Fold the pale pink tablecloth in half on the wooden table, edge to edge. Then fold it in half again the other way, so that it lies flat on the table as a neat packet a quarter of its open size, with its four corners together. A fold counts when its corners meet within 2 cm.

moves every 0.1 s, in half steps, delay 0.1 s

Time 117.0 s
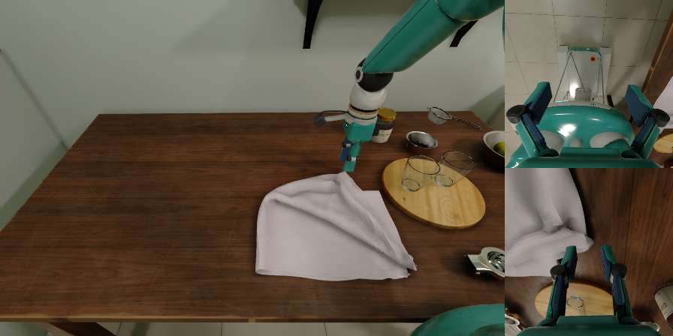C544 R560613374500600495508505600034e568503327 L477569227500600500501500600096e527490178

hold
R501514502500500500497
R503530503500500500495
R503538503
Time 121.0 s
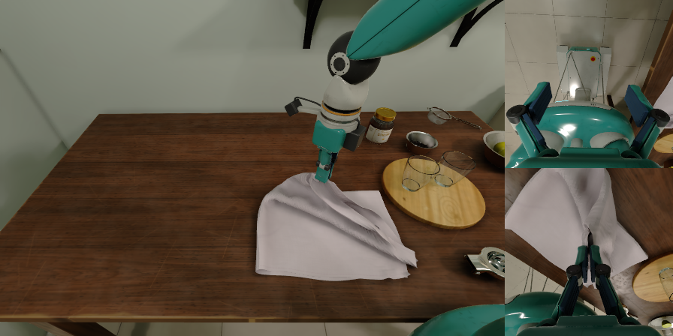C544 R533592341500600499568501574002e568485302 L477569227500600500501500600096e527490179

R453496448500536500500
R455504447500536500500
R453514445498534501500
R453524448500534503500
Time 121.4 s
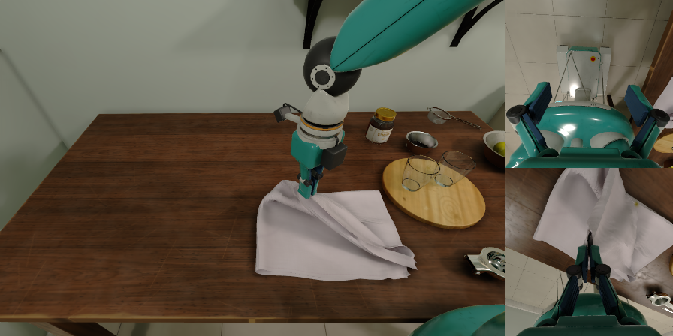C544 R523591330501600499584500554002e566484301 L477569227500600500501500600096e527490179

R457536452501532502500
R461544457500528500500
R470542465500524500500
R479534476500518500500
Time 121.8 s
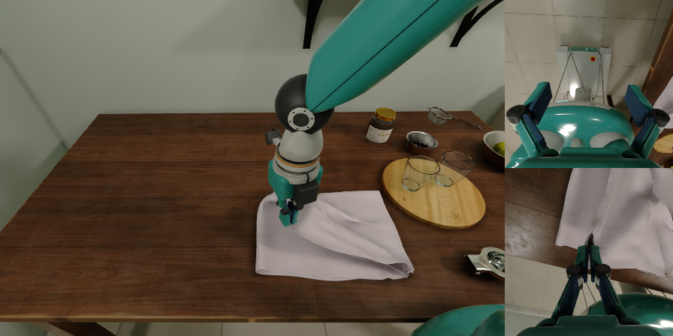C544 R513599319500600500594500533002e558487304 L477569227500600500501500600096e527490178

R490518488
R497504497500502503500
R502498499
hold
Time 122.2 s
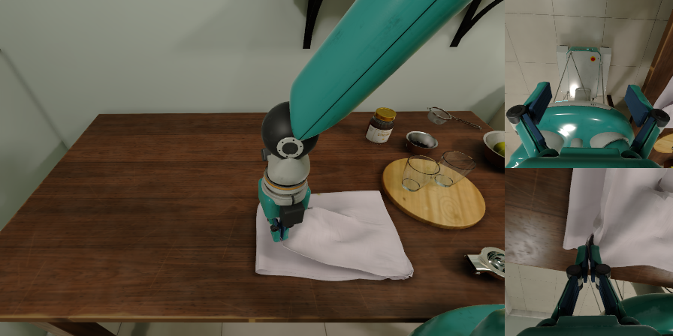C544 R510604316500600500597500525002e553489306 L477569227500600500501500600096e527490178

hold
hold
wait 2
R495510491500504500500
R487524482500506500500
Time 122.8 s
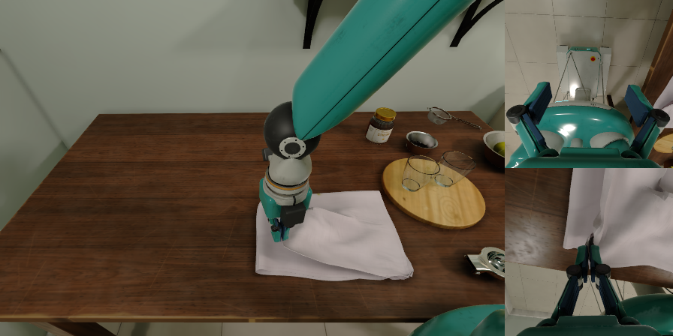C544 R510604315500600500597500525002e553489306 L477569227500600500501500600096e527490179

R483536477500504500500
R485542479500502500500
R486542483500502500500
R488538486
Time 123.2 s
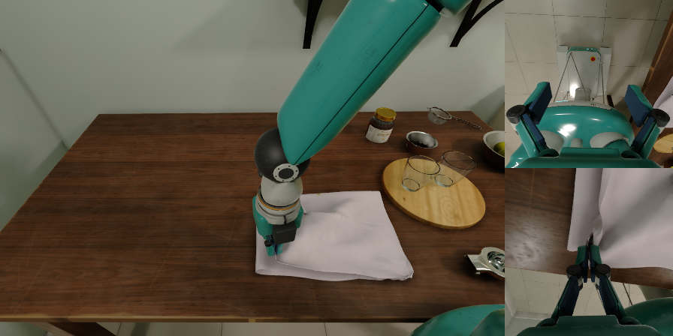C544 R507612311500600500598500522002e546493308 L477569227500600500501500600096e527490178

R492530491
R495522494500500500512
R495510497
R493502498500500500526
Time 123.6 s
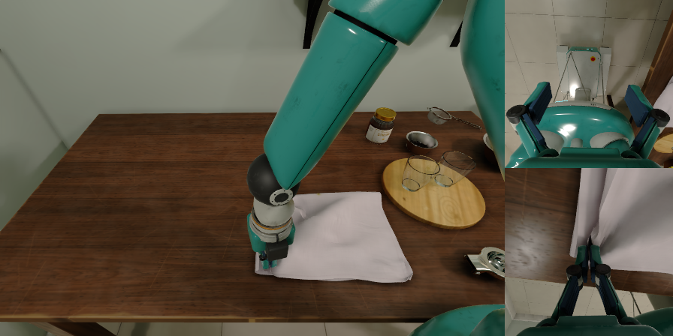C544 R505619309501600500598499521002e539498311 L477569227500600500501500600096e527490178

R493498498
R493496498
R493494498
R490492498
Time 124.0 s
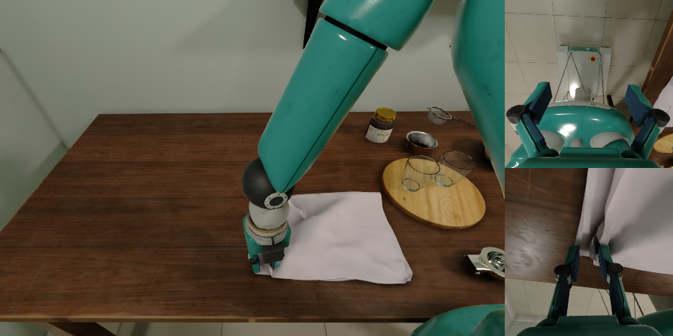C544 R503620309501600500598499521028e537498310 L477569227500600500501500600096e527490178

R492486499
R496478498
R503464500
R508456501
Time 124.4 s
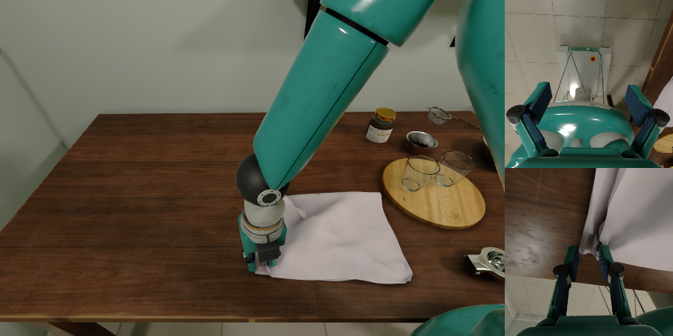C544 R501617308501600500598499522028e538497309 L477569227500600500501500600096e527490179

R507468499
hold
hold
hold
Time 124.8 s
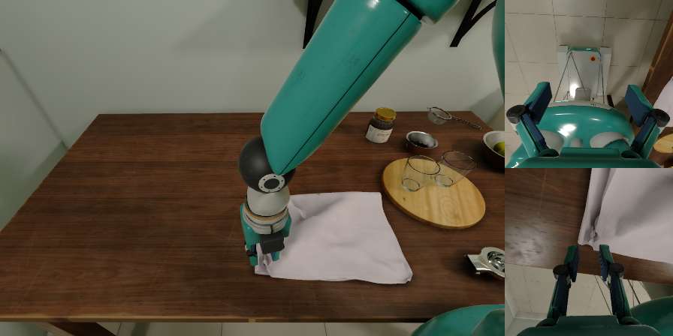C544 R502611308500600500598500522028e543493307 L478569227500600500501500600096e527490179

R504488526492520499500
R504480549485540497500
R505478559482546494500
R507480557482548491500
